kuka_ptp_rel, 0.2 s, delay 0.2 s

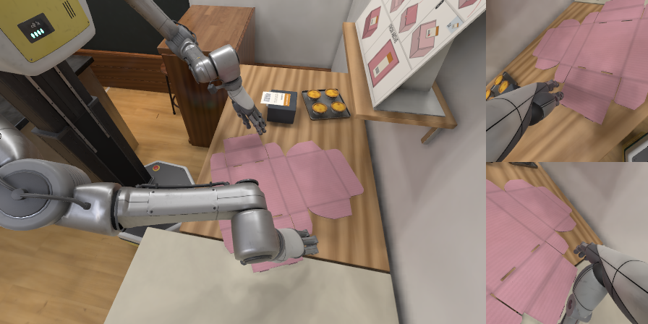R joints 50 32 -50 53 63 -53 -8, 771 -279 866, -18 -11 -98, 84 50 -21, 104, tips 6 -39 115, 25 142 112, 7 143 112, -12 143 109. L joints 22 24 -41 107 22 -95 47, 533 139 884, -37 2 -93, -93 5 37, 39, tips 30 -105 101, 29 -155 104, 5 -166 110, -19 -156 105. Torso joints 874. Base. Camera 749 -441 1478, -18 55 -81, 96 27 -3

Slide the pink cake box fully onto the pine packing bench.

R: PTP_REL {A1 -1.28, A2 -0.03, A3 0.06, A4 0.07, A5 -0.34, A6 1.11, A7 -0.38}
L: PTP_REL {A1 -1.18, A2 -0.37, A3 -0.93, A4 -0.61, A5 -1.35, A6 1.43, A7 0.27}
L: GRIP(39.3)
